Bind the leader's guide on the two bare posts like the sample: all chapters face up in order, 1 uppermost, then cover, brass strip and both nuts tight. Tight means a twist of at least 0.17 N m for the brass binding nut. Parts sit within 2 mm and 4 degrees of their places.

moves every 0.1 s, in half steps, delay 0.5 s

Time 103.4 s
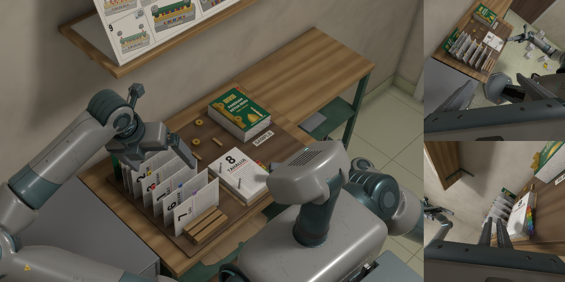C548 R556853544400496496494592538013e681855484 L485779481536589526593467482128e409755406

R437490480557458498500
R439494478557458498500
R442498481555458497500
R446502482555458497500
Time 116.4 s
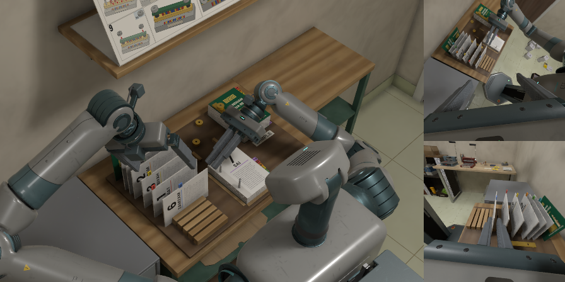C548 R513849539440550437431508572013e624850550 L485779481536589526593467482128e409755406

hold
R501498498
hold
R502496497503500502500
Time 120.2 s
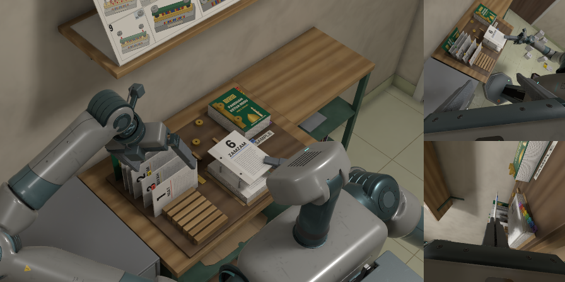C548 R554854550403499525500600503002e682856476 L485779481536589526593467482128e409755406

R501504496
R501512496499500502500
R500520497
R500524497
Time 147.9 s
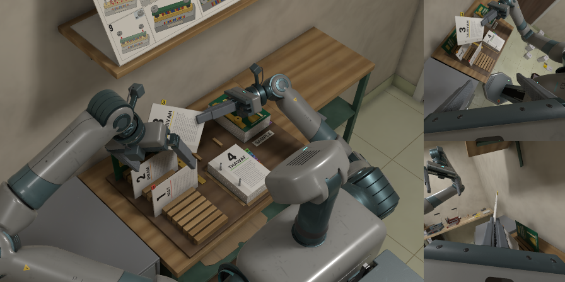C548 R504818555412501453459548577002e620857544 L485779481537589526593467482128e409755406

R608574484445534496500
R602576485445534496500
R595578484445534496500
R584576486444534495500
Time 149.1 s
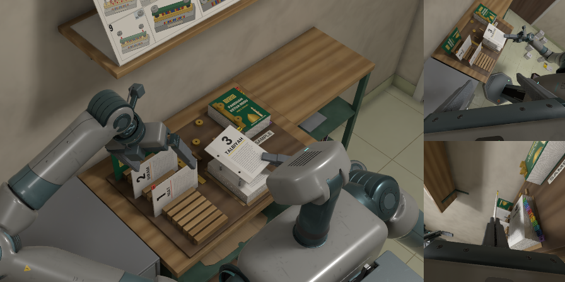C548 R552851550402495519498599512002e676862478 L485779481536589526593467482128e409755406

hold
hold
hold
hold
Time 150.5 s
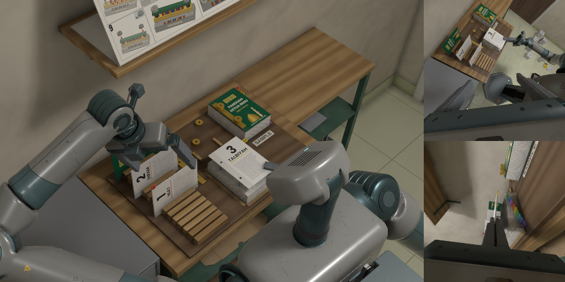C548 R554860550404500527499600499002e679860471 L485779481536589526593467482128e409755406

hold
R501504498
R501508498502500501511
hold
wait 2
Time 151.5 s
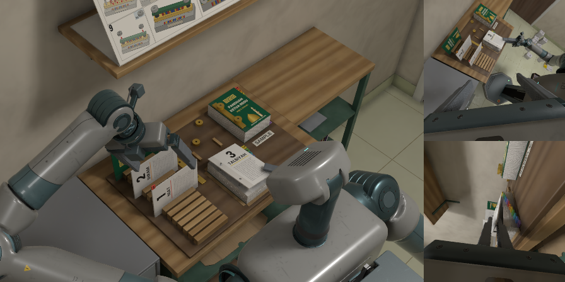C548 R554863550404499527499600500013e677862469 L485779481536589526593467482128e409755406

R538498486e507494465
R559496482e511488448
R565488477503498500500e513484447
R540466480518486499500
R505444484536474499500
R468430493548462499500
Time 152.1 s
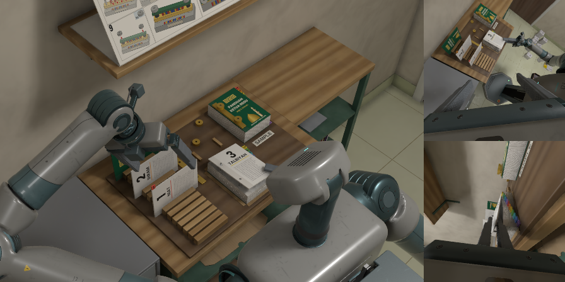C548 R555863550404499527499600500013e677862468 L485779481536589526593467482128e409755406

R443430502554458498500
R427434510556458499500
R416442514556458499500
R403448519556458499500
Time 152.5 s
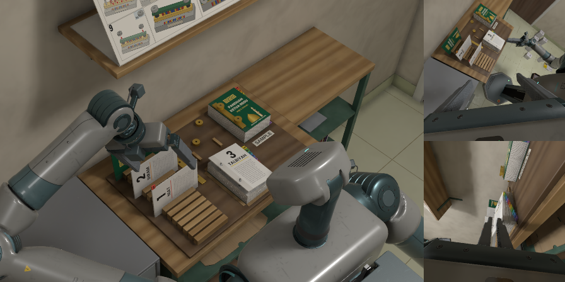C548 R564860546403499524500600505013e679860460 L485779480536589526593467482128e409755406

R395456523557458498500
R391464528554460498500e412484682
R394472530551462499500
R394480530550464497500
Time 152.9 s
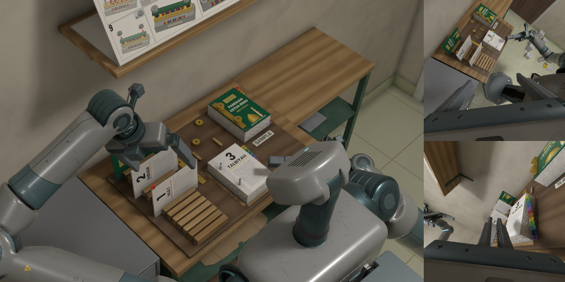C548 R555849547400495499495594534013e675863478 L485779481536589526593467482128e409756406

R394486530550464497500
R391490531550464497500
R390496532552462497500
R390500532554460498500
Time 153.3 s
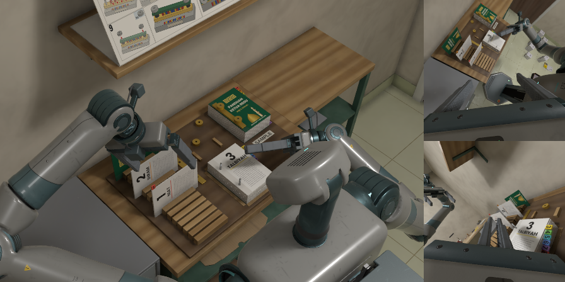C548 R537842551403500474484578560013e663864508 L485779481536589526593468482128e409755406

R393508532557460498500e346444604
R401514528557460498500
R412520524557460498500
R427526517557460498500
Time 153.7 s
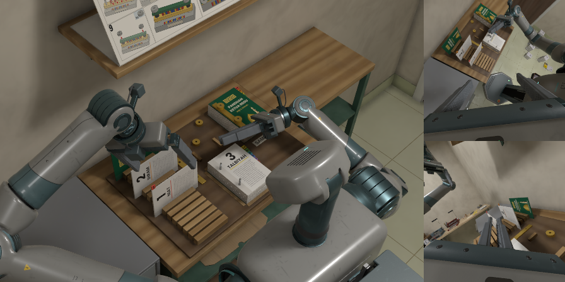C548 R519840557411511455469559575013e643860532 L485779481536589526593468482128e409755406

R442534511557460498500
R460532507550466497500
R479520501531478499500
R493508500
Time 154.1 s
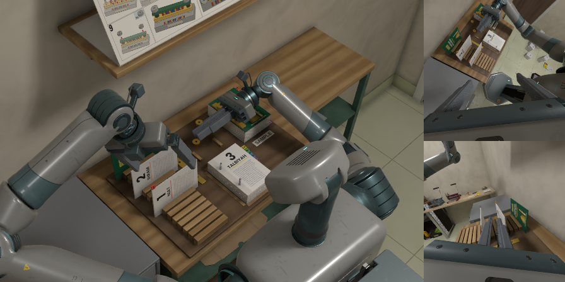C548 R501842562424528441450534580013e617852549 L485779481536589526593468482128e409755406

hold
hold
hold
R483514477502500501500
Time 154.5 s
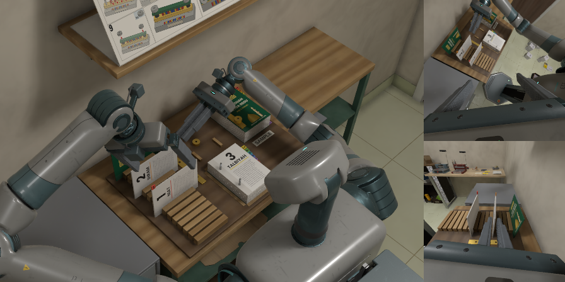C548 R491847564439547437433510573013e598842558 L485779481536589526593467482128e409755406

R466530459
R459538449
R463532457
R478518473
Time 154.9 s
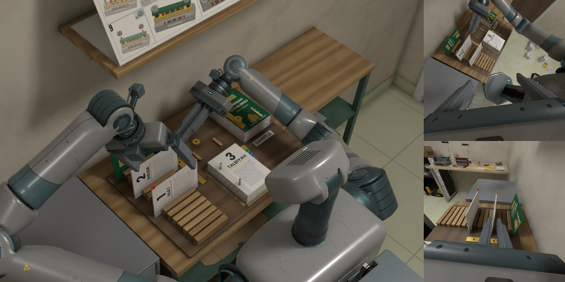C548 R491848564440550437431508572013e596841558 L485779481536589526593467482128e409755406

R489508484502500501487
R499500494
hold
hold
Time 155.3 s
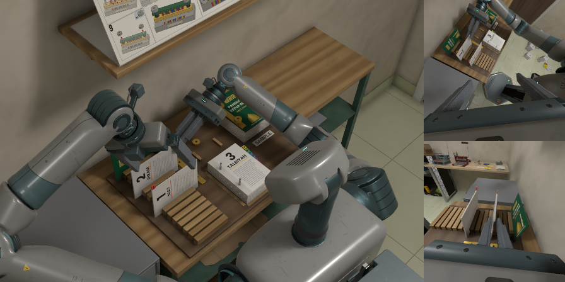C548 R485853559440550437431507572013e594844556 L485779481536589526593467482128e409755406

hold
R501496498503500502500
R504488495505500504500
R502468497
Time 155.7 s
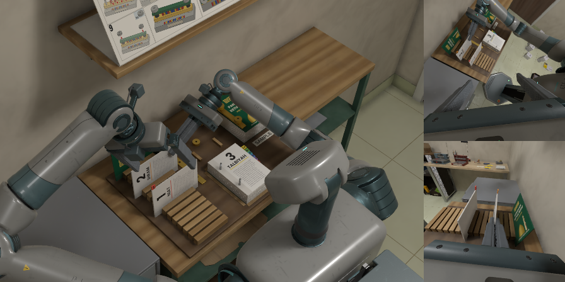C548 R483855556440550437431507572003e593846555 L485779481536589526593467482128e409755406

R501442498502500504500
R499406502494500511500
R496378505487502518500
R498358509477502527500
R500352513468504529500e480492503
R506374519460514523500
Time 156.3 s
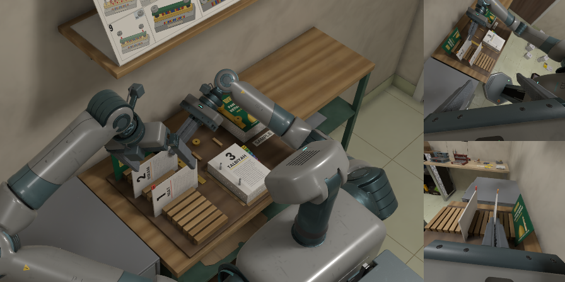C548 R484853556440550438431505572002e594845555 L485779481536589526593467482128e409755406

R510406523452524511500
R526440519446532502500
R542462514444534498500
R564482506442536497500
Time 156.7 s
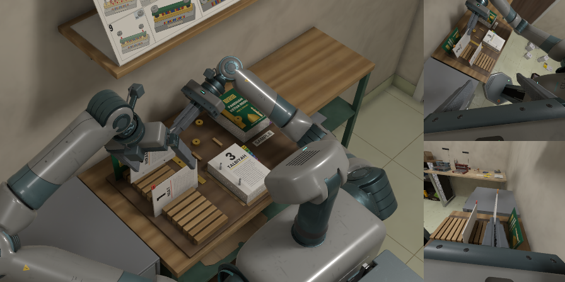C548 R483835557435542436431504572002e592841558 L485779481537589526593467482128e409755406

R580498498444536495500
R596514490444534495500
R606526485445534496500
R613538480445534496500
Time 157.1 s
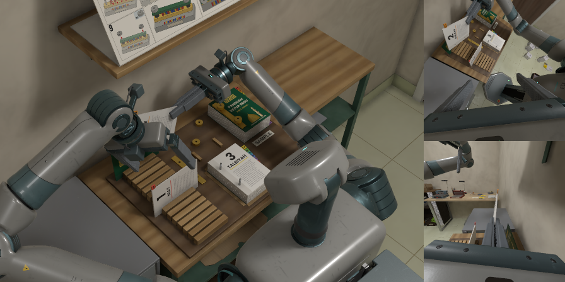C548 R484818561425519436439517577002e595844557 L485779481537589526593467482128e409755406

R618546477447534497500e651550384
R619552472447532497500e629556362
R619560472448532496500e612556346
R619566472448532496500
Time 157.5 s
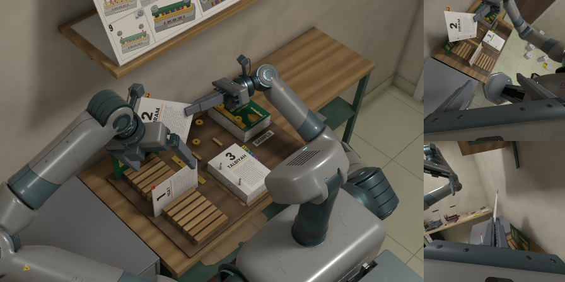C548 R496817561413503451457545578002e614854548 L485779481537589526593467482128e409755406

R619572472448532496500
R615576471445534496500
R608578474445534496500e604486340
R595578474444534495500e591474353
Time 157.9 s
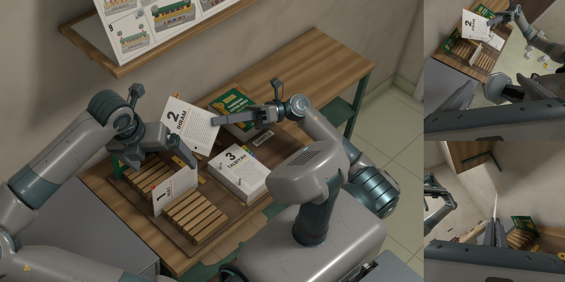C548 R516824558405493470474569567002e641863530 L485779481537589526593467482128e409755406

R581576479444534495500e579466369
R563572483444536495500e567462392
R546564489446534495500e561454423
R529552492460526497500e541464453
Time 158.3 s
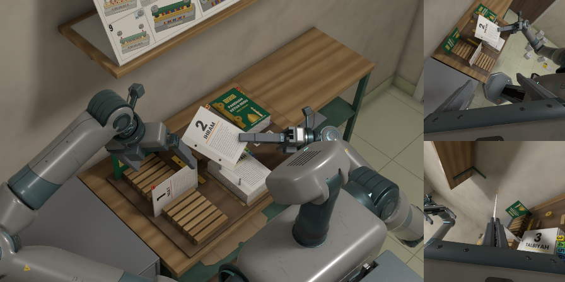C548 R536836554401490492487587547002e660868502 L485779481537589526593467482128e409755406

R514540495e517486475
R504526498
R500516500
hold
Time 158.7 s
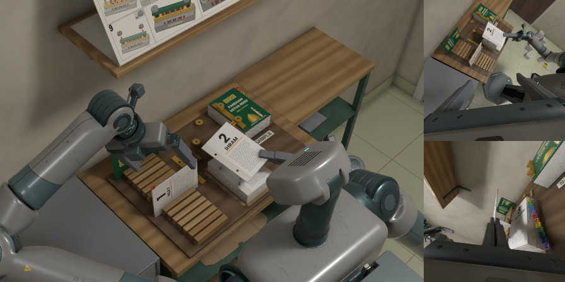C548 R549847551401493513496598521002e675863479 L485779481537589526593467482128e409755406

hold
hold
R501504498
R501510498
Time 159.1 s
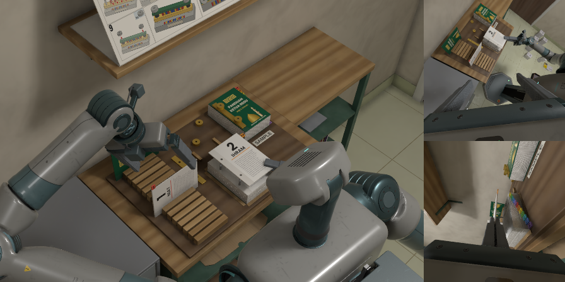C548 R554856550404499527499600500002e680859472 L485779481536589526593467482128e409756406

R501520498
R500522497
R500518497
hold
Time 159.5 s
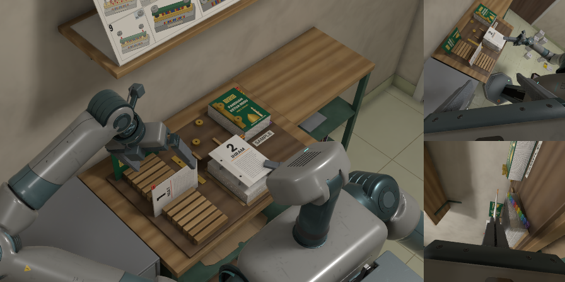C548 R554858550404500527499600500002e679860472 L485779481536589526593467482128e409756406

R501502498
hold
hold
hold
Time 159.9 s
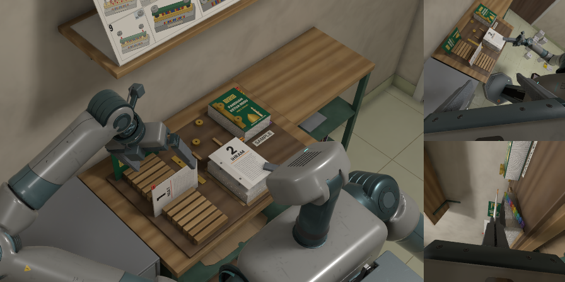C548 R554861550404499527499600500002e677861470 L485779481536589526593467482128e409756406

R501498498500500500511
hold
hold
hold
hold
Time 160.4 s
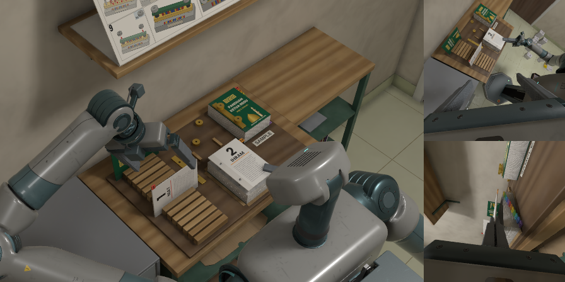C548 R554862550404500527499600500002e677862469 L485779481536589526593467482128e409756406

hold
R511498496
R528498489
R550496483
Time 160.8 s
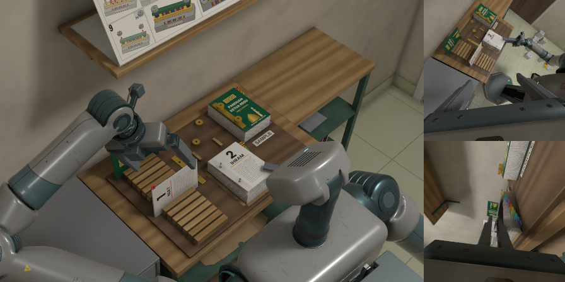C548 R554862550404500527500600499013e677862469 L485779481536589526593467482128e409756406

R567494478
R556480479510492500500
R520456483527480501500
R483438490543468500500
R456432495553460500500
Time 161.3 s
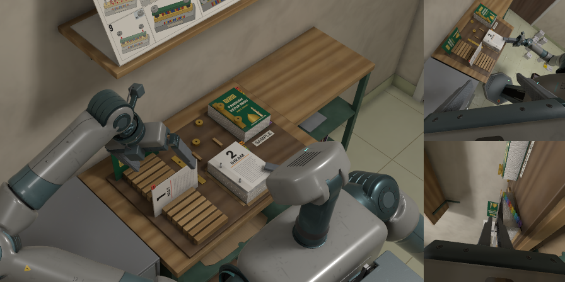C548 R555862550404500527500600500013e677862468 L485779481536589526593467482128e409756406

R442438497557458498500
R433444499557456498500
R424452500556458499500
R419458501556458499500
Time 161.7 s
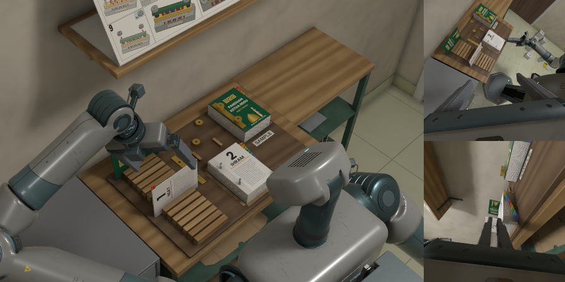C548 R564859546403499524500600505013e679860461 L485779480536589526593467482128e409756406

R412468504556458499500
R409474504557458498500
R407482507557458498500
R407488507557458498500
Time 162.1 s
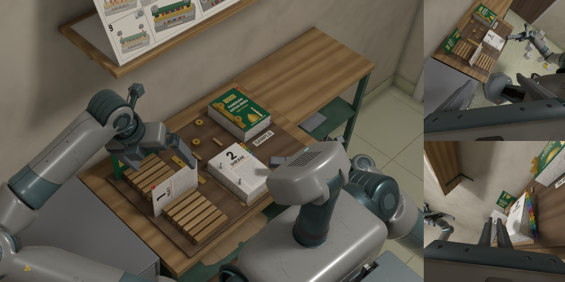C548 R555849546400496499496594535013e675863480 L485779481536589526593467482128e409756406

R408494506555458497500
R411498505555460497500
R416504504557460498500
R419508504557460498500
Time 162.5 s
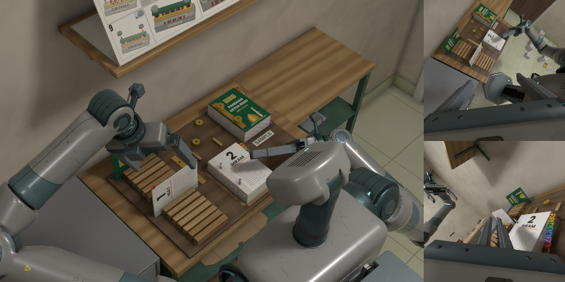C548 R541843547404500473483578561013e663864506 L485779481536589526593468482128e409755406

R428512503557458498500
R434516500557458498500
R447520497557458498500
R459524494557460498500
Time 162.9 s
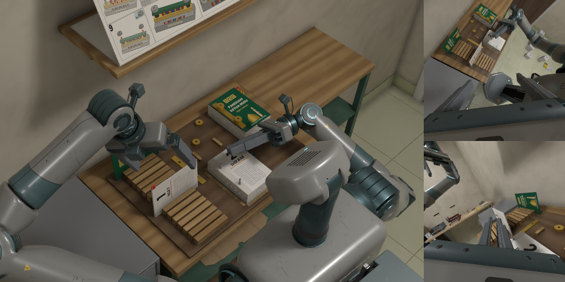C548 R525842548413513452467555576013e646861529 L485779481536589526593468482128e409755406

R472520494546466499500
R486514495528480499500
hold
R501500498
